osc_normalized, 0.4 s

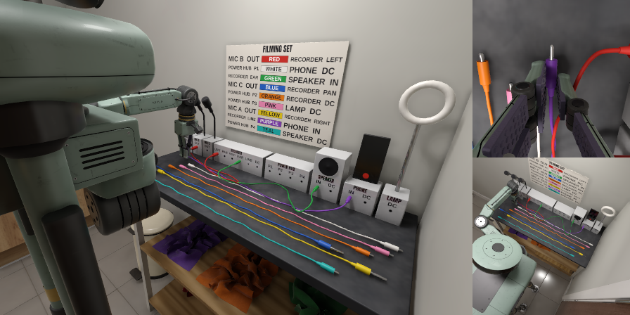R 650 333 896, 0 10 -99, 100 3 0, 10. Base. Camera 59 -414 1252, 73 58 -37, 63 -78 3

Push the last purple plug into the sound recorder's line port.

[-0.001, -0.132, 0.239, 0.004, -0.005, -0.427, 1.00, 0.000, 0.000, 0.000]
